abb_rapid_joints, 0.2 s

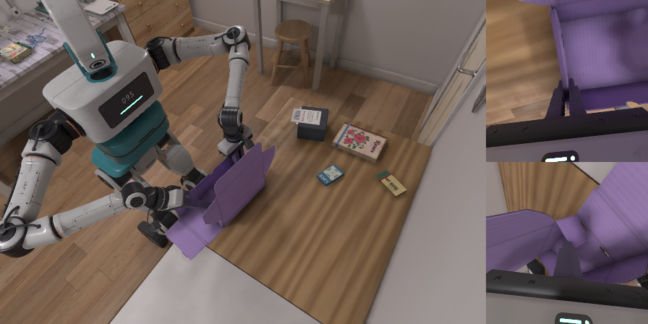R joints 82 57 -94 120 -115 39 -43, 502 -89 861, 46 55 -69, -72 -22 -66, 0. L joints 101 31 -111 98 -83 74 -123, 465 132 811, 0 0 -100, -14 -99 0, 9. Torso joints 281. Base. Camera 923 -352 1728, -40 44 -81, 82 56 -10
T_ROB_R: MoveAbsJ [82.4,56.7,-94.1,119.9,-114.9,39.0,-43.0], vmax, fine, tool0;
T_ROB_R: g_MoveTo 0.0;
T_ROB_L: MoveAbsJ [100.7,30.5,-110.8,97.6,-82.5,74.1,-123.4], vmax, fine, tool0;
T_ROB_L: g_MoveTo 8.5;
Set_torso [280.8];
Set_base [0.0,0.0,0.0];

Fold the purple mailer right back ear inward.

T_ROB_R: MoveAbsJ [85.3,60.9,-93.7,122.1,-104.2,39.9,-53.1], vmax, fine, tool0;
T_ROB_L: MoveAbsJ [100.1,30.2,-111.2,97.3,-83.0,73.6,-123.6], vmax, fine, tool0;
T_ROB_L: g_MoveTo 6.1;
Set_base [0.1,-0.1,0.0];
